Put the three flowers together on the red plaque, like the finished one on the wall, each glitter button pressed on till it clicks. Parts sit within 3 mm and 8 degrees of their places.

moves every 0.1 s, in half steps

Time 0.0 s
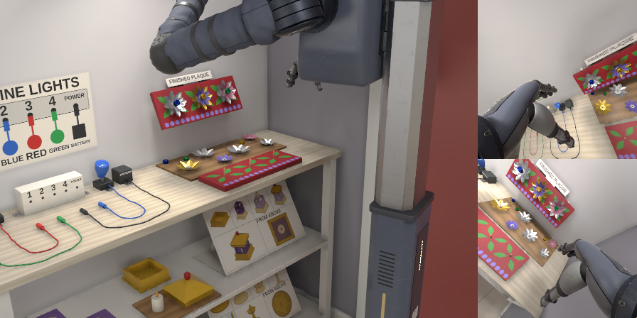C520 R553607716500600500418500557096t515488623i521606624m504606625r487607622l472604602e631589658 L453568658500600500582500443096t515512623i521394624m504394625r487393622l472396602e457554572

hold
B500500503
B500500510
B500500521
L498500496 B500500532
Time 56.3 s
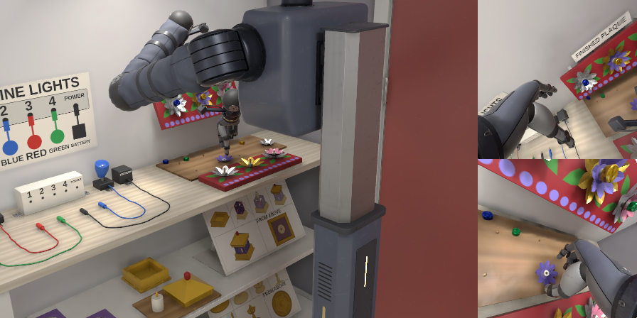C520 R482657701500600501476499597041t515508625i515585626m506544574r490541566l479539560e570606673 L441593670500600500569500428096t515512623i521394624m504394625r487393622l472396602e428579585

R498514499
R500504500500500500500
R500500500
hold
hold
R502510501t500501500
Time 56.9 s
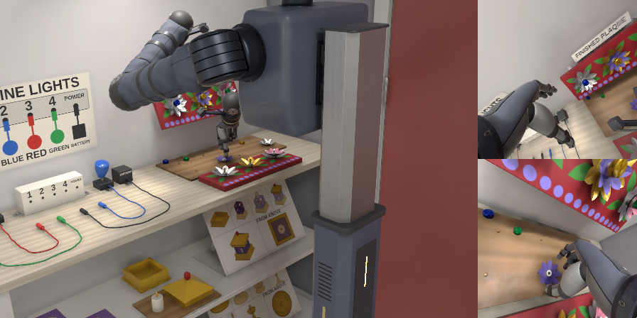C520 R482659701500600501476499597041t515508625i515585626m506544574r490541566l479539560e569607672 L441593670500600500569500427096t515512623i521394624m504394625r487393622l472396602e428579585

R502520501t501510500i501491500m500500499r500500499l500500499
R503524499t500502500i500499500m500500501r500499500l500499500
R501524498t501511499i501489499m500500498r500500499l500500499
R501520498t500497500i500503500m500500501r500500501l500500501
R500514500t500496500i500504500
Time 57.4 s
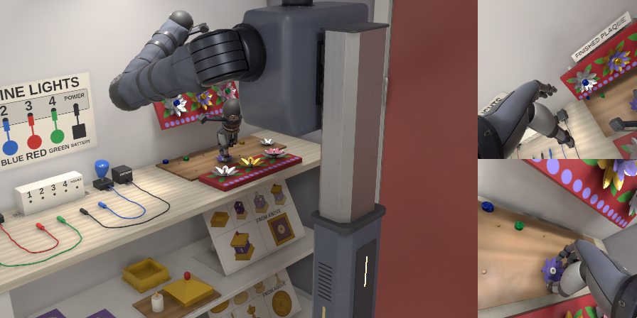C520 R482665701500600501476499597030t515516624i515578626m506544573r490540565l478539559e569608670 L441593670500600500569500427096t515512623i521394624m504394625r487393622l472396602e428579585

R500508500t500494500
hold
Rt500499500
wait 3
R498498503
R499498506499502502500
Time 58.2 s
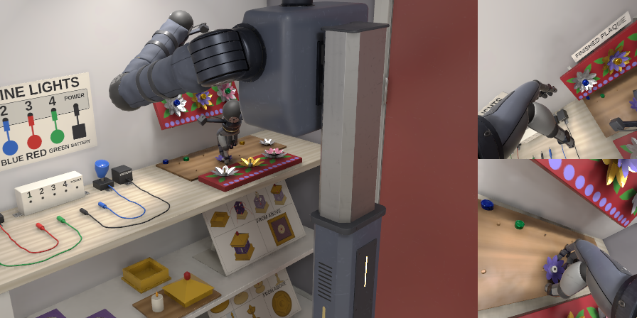C520 R482666701500600501476499597039t515510625i515583626m506544575r490540566l478539560e569609670 L441593670500600500569500427096t515512623i521394624m504394625r487393622l472396602e428579585

hold
R501500503
hold
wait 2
Rt500505500i500496500
hold
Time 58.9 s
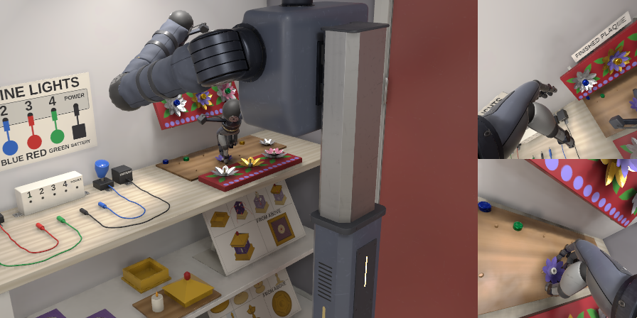C520 R482666702499600501477499597035t515512625i515581626m506544575r490540566l478539560e569609670 L441593670500600500569500427096t515512623i521394624m504394625r487393622l472396602e428579585

Ri500496500
Rt500504500i500495500
Ri500495500
Rt500500499i500499500
Rt500502499i500497499m500500498r500500498l501500498
Rm500500497r500500497
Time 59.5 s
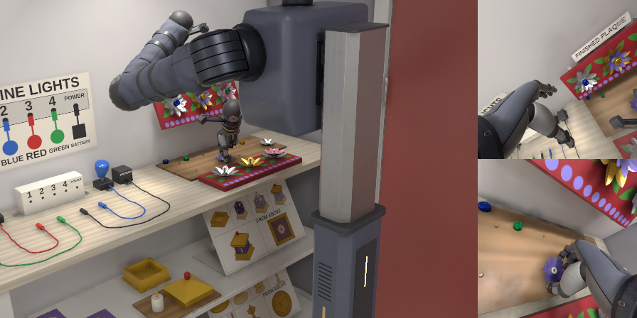C520 R482666702499600501477499597031t515514624i515578626m506544574r490540566l479539560e569609670 L441593670500600500569500427096t515512623i521394624m504394625r487393622l472396602e428579585

R498494499t500504500m500500497l500500498
R500482500m500500498l500501498
R501464498r500500499
R501446498m500500499e504482516
R508442491500496500500e515478518
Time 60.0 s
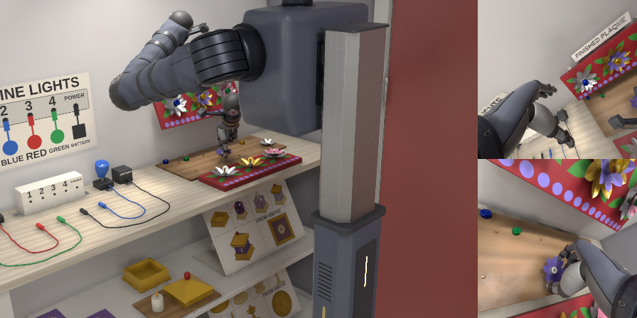C520 R482658701499600501477499597030t515515624i515578625m506544571r490540563l479540557e569607672 L441593670500600500569500427096t515512623i521394624m504394625r487393622l472396602e428579585

R521452480501486498500
R536470468498476499500
R548486459498468499500
R555496452500464500500
R557500448500462500500
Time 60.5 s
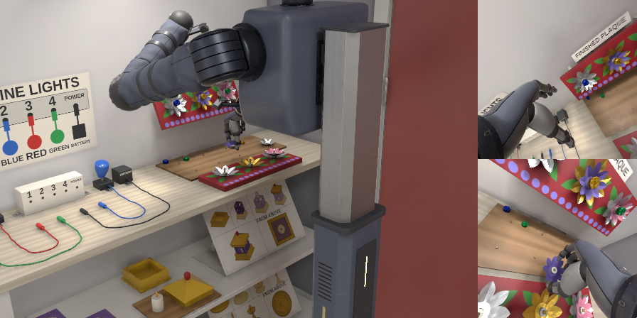C520 R492651692499600501455498589030t515515624i515578625m506544570r490540563l479540557e585601675 L441593670500600500569500427096t515512623i521394624m504394625r487393622l472396602e428579585

R554500451500464500500
R549500455498468499500
R538502465498474499500
R526508476500482500500e534474502
R516516486499490502500
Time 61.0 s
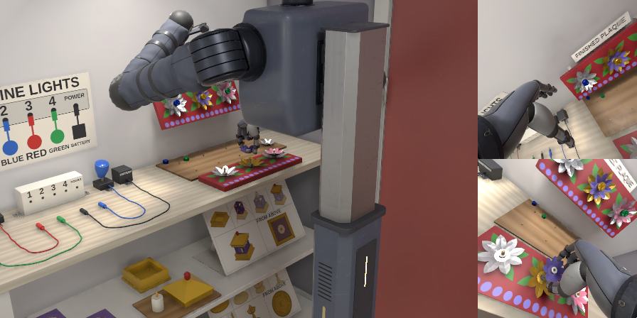C520 R504652682499600501433498574030t515515624i515577625m506544570r490540563l479540557e601593674 L441593670500600500569500427096t515512623i521394624m504394625r487393622l472396602e428579585

R506522494
R503520499498500499500
hold
hold
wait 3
R501502498
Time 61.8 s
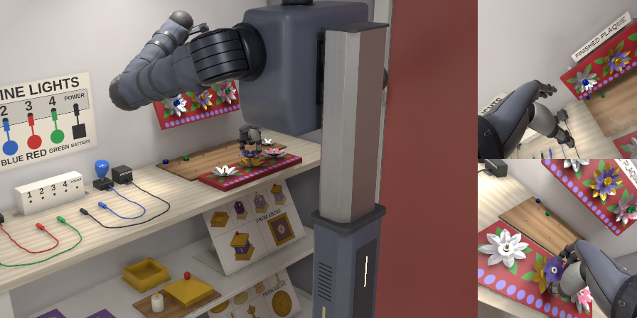C520 R505655681499600500432499573030t515515624i515578625m506544570r490540563l479540557e601593674 L441593670500600500569500427096t515512623i521394624m504394625r487393622l472396602e428579585

R499506497
R499508497
R501508498503500499500
R501506498
R500502500500500500500
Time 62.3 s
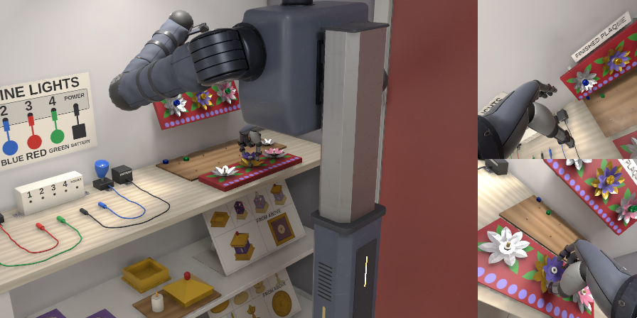C520 R505657681499600501432498573030t515515624i515578625m506544570r490540563l479540557e601594673 L441593670500600500569500427096t515512623i521394624m504394625r487393622l472396602e428579585

R500500500
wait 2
R500502500
R500506500
R500510500
R499512497
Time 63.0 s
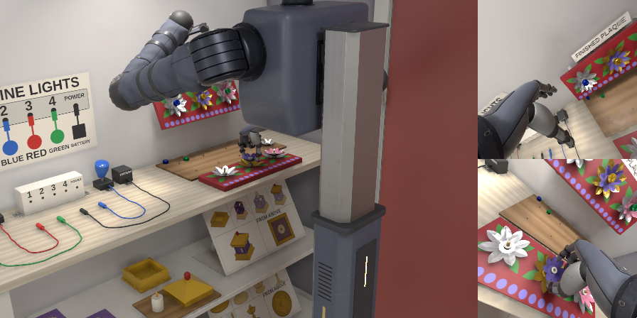C520 R505658681499600501432499573030t515515624i515578625m506544570r490540563l479540557e601595673 L441593670500600500569500427096t515512623i521394624m504394625r487393622l472396602e428579585

R498512499
R500508500
R500504500
hold
hold
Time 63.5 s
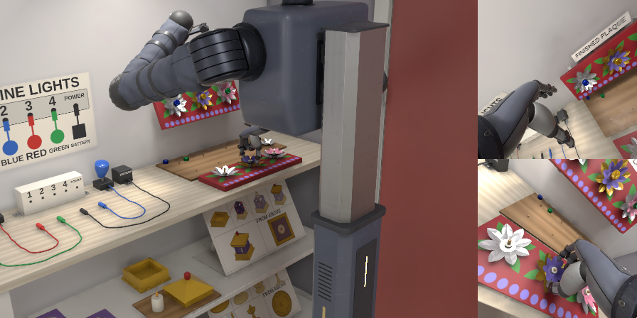C520 R505660681499600501432499573030t515516624i515578625m506544570r490540563l479540557e601596672 L441593670500600500569500427096t515512623i521394624m504394625r487393622l472396602e428579585

hold
R500498500t500501500i500498500
R500496500t499500500i500499500
R500494500t500498500i500502500
R500492500t500497500i500503500
R500482500t500496500i500504500
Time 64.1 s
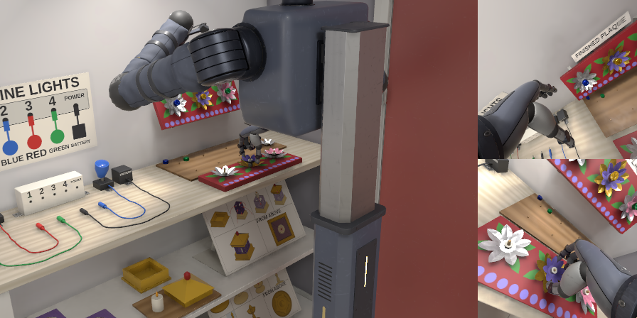C520 R505659681499600501432499573033t515514624i515579625m506544570r490540563l479540557e601595673 L441593670500600500569500427096t515512623i521394624m504394625r487393622l472396602e428579585

R501472503t500495500i500505500m500500501r500500501l500500501
R504468516501500498500m500500502r500500502
R510470534502502497500m500500503l500500502
R516484559502504497500i500501500r500500502
R520496578503506495500m500500502
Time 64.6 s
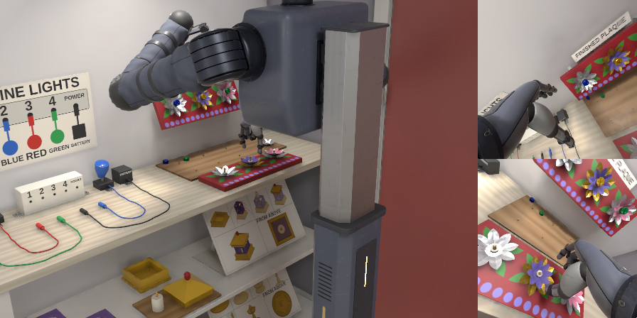C520 R506652688501600502433499574040t515509624i515584625m506544573r490540565l478540558e603590675 L441593670500600500569500427096t515512623i521394624m504394625r487393622l472396602e428579585

R524502592506506494500l500499501
R525502597506506494500
R526502600506506494500l501499501
R526502600506508494500e493480515
R526502600506508494500
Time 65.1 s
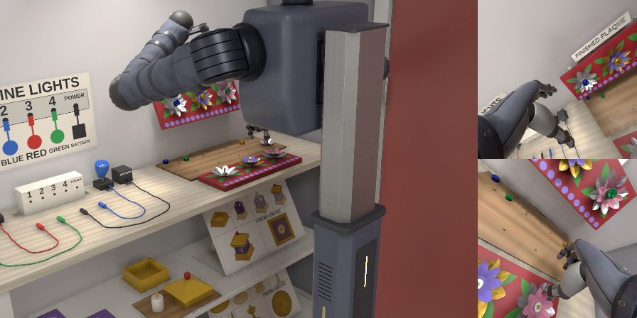C520 R513653715507600507438499578040t515509624i515584625m506544574r490540566l479539560e603585678 L441593670500600500569500427096t515512623i521394624m504394625r487393622l472396602e428579585

R526502600506506494500
R525504593506506494500
R522504586506506494500
R518512567505504496500
R511522547504504498500
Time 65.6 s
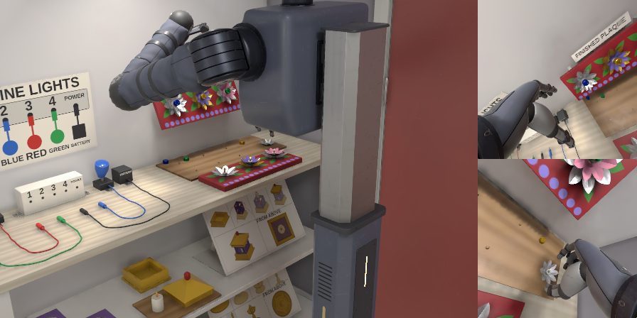C520 R520655739513599510442499581040t515509624i515584625m506544574r490540566l479539560e598585681 L441593670500600500569500428096t515512623i521394624m504394625r487393622l472396602e428579585

R506526525
R502522508
R502512501
R501504498
hold
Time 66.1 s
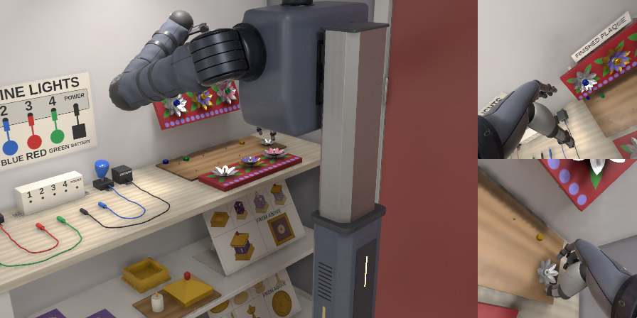C520 R521659742513599511443498582040t515509624i515584625m506544574r490540566l479539560e596587680 L441593670500600500569500427096t515512623i521394624m504394625r487393622l472396602e428579585

hold
hold
R501510498t500502500i500499500
R501520498
R499524497
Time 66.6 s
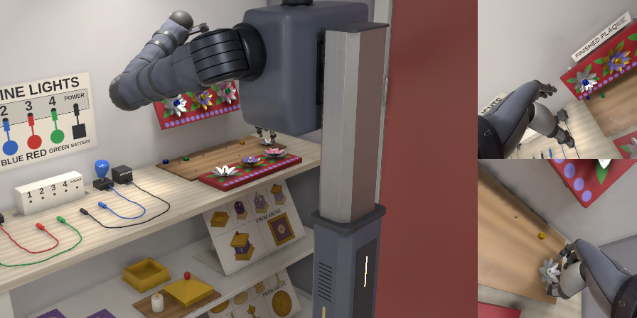C520 R521662742513599511443498582038t515510624i515584625m506544574r490540566l479539560e596588680 L441593670500600500569500427096t515512623i521394624m504394625r487393622l472396602e428579585

R500524500
R500520500
R500512500
R500506500
hold
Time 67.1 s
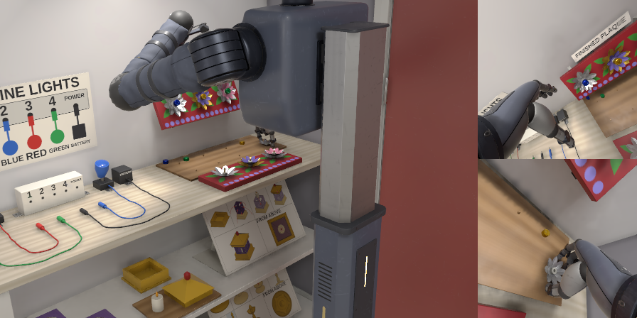C520 R521666742513599511443498582038t515510624i515584625m506544574r490540566l479539560e594590679 L441593670500600500569500427096t515512623i521394624m504394625r487393622l472396602e428579585

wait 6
R501498498
hold
hold
R500500500
Rt500504500i500495500
hold
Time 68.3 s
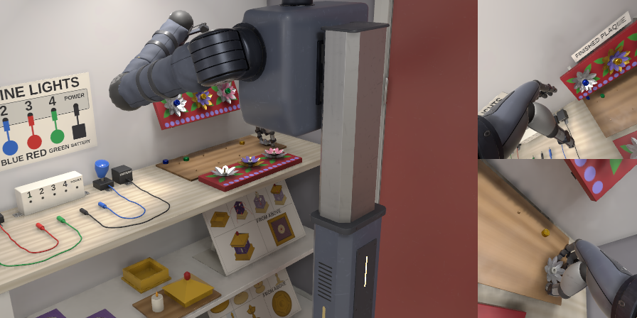C520 R521666742513598511443498582035t515512624i515581625m506544574r490540566l479539560e595590679 L441593670500600500569500427096t515512623i521394624m504394625r487393622l472396602e428579585

Rt500504500i500495500
Rt500504500i500495500
Ri500495500
Rt500501500i500498500
R500498500t501502500m500500498r500500498l500501498
R500488500t501504500i501497500m500500497
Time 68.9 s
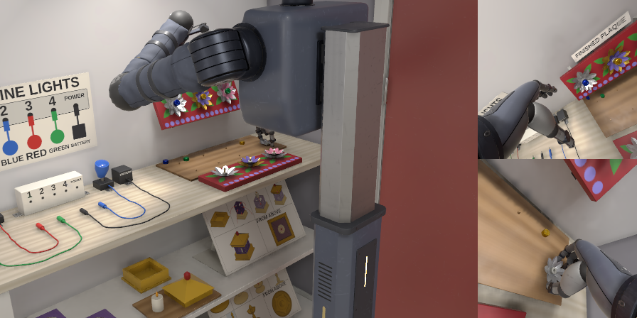C520 R521666742513599511443498582031t515514624i515577625m506544574r490540566l479539559e595590679 L441593670500600500569500427096t515512623i521394624m504394625r487393622l472396602e428579585

R500476500r500500497l500500498
R500458500t500503500m500500498
R497444493
R488444474
R476456448498498499500
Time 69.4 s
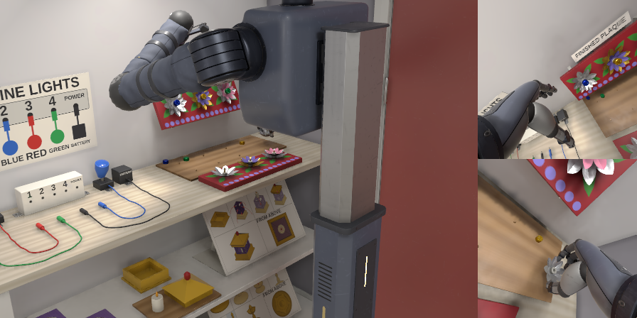C520 R520654740513599511443498582030t515515624i515577625m506544571r490540563l479539557e598585680 L441593670500600500569500427096t515512623i521394624m504394625r487393622l472396602e428579585

R466474425498496499500e503494502
R458492411498496499500
R457500406500496500500
R454502402500494500500
R455500405
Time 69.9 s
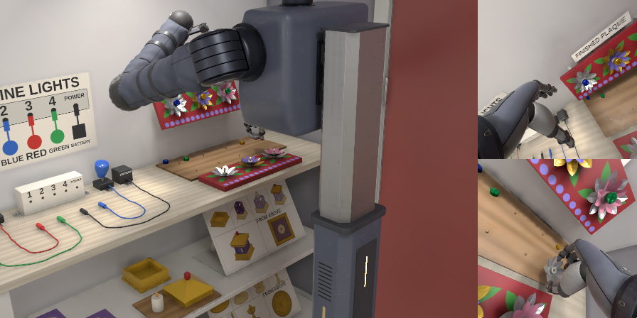C520 R509651716513598512439498580030t515515624i515577625m506544570r490540563l479539557e597588679 L441593670500600500569500427096t515512623i521394624m504394625r487393622l472396602e428579585

R455500405498496499500
R455500405498494499500
R453498404500494500500e460532492
R453500404500496500500e454534491
R455500405500496500500e448538485
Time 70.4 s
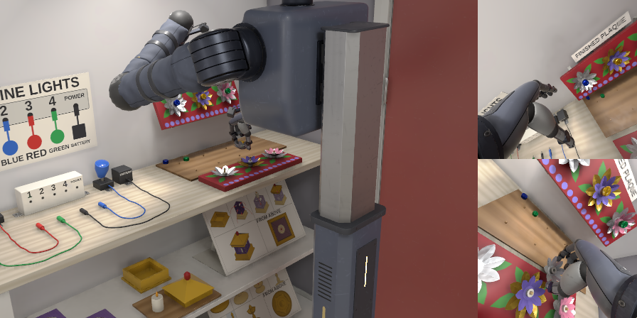C520 R497651690512599512436498577030t515515624i515577625m506544570r490540563l479539557e587597677 L441593670500600500569500427096t515512623i521394624m504394625r487393622l472396602e428579585

R455500405500494500500e446540481
R457498406e443540479
R460498415498496499500
R467500428498496499500
R475508445
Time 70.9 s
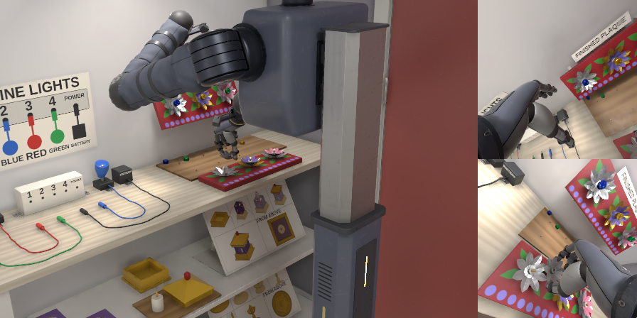C520 R486651667512599512433499574030t515515624i515577625m506544570r490540563l479539557e573608671 L441593670500600500569500427096t515512623i521394624m504394625r487393622l472396602e428579585

R482514461500498500500
R489518479
R495520492
R499514497
hold
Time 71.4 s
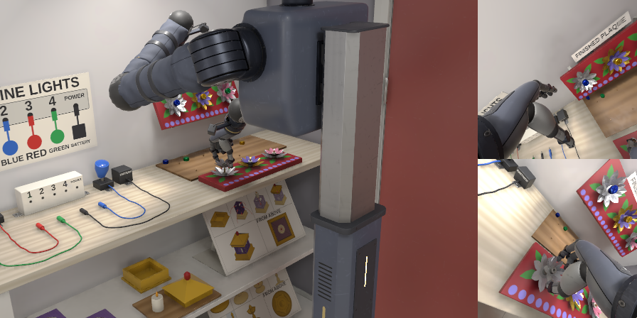C520 R483655661512599512432499574030t515515624i515577625m506544570r490540563l479539557e569611668 L441593670500600500569500427096t515512623i521394624m504394625r487393622l472396602e428579585

R502500501
hold
hold
hold
R502502501498500503500
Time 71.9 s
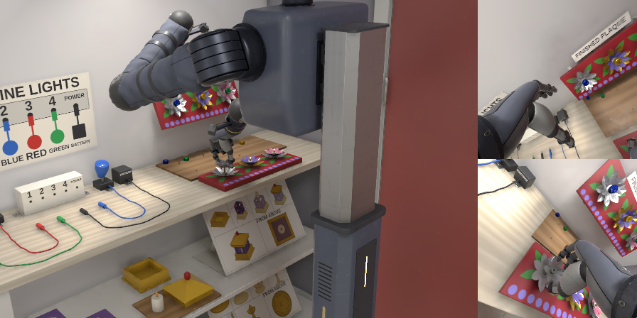C520 R483655661511599512432499574030t515515624i515577625m506544570r490540563l479539557e570611668 L441593670500600500569500427096t515512623i521394624m504394625r487393622l472396602e428579585

R502506501497498505500
R502508501
R500508500499500502500
hold
R500502500
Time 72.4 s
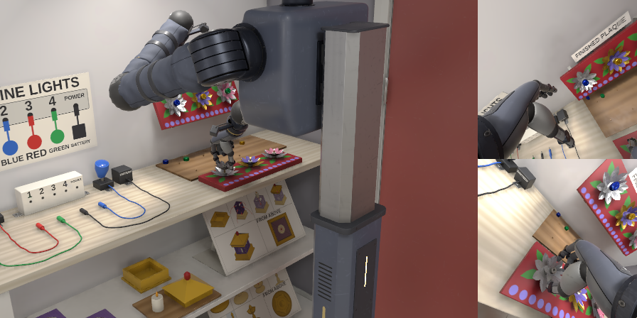C520 R483657661509599511432498573030t515515624i515577625m506544570r490540563l479539557e572611668 L441593670500600500569500427096t515512623i521394624m504394625r487393622l472396602e428579585

hold
hold
hold
R500502500
R498504499
R499510497
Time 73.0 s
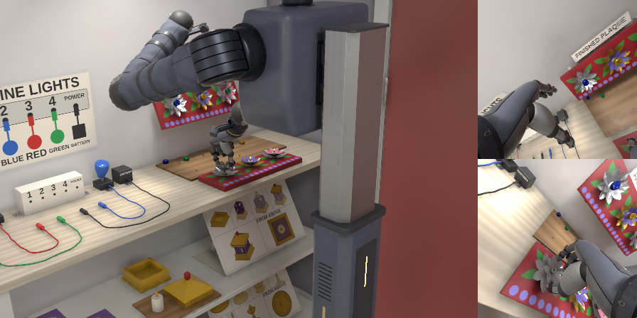C520 R483658661509599511432498573030t515515624i515577625m506544570r490540563l479539557e572611667 L441593670500600500569500427096t515512623i521394624m504394625r487393622l472396602e428579585

R501514498
R500512500
R500508500
hold
hold
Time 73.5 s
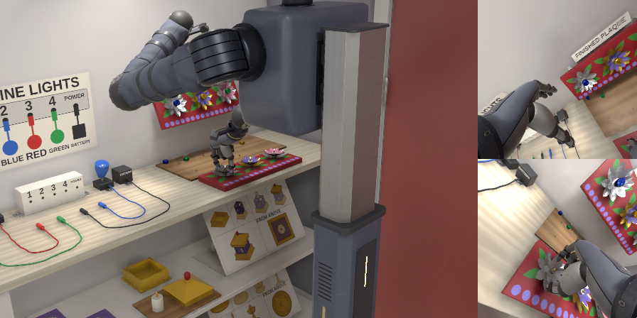C520 R483660661509599511432498573030t515515624i515577625m506544570r490540563l479539557e572612667 L441593670500600500569500427096t515512623i521394624m504394625r487393622l472396602e428579585

hold
R500498500t500501500i500499500
R500496500t500501500i500500501
R500494500t500498500i500502500
R498490499t500497500i500503500
R498480499t500495500i500504499e497492510
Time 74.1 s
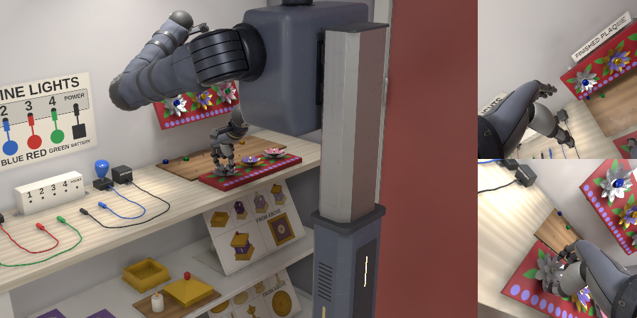C520 R483659661509599511432498573033t515513625i515579626m506544570r490540563l479539557e572612667 L441593670500600500569500427096t515512623i521394624m504394625r487393622l472396602e428579585

R497470501t500495500i500506500m500500501r500500501l500500501e494490510
R491470506499504502500m500500502r500500502e490492508
R483476513497510505500m500500503l500500502
R473486521492518509500r500500502
R466496526487526513500
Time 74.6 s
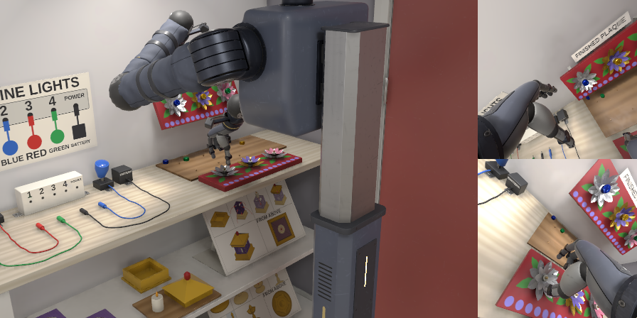C520 R479652664506600507438498578041t515509625i515585626m506544573r490540565l478539559e569610668 L441593670500600500569500427096t515512623i521394624m504394625r487393622l472396602e428579585

R461500530488530516500m500500501
R455502531489530519500
R454502533490530520500
R454502533490532520500
R454502533492532521500e468508487
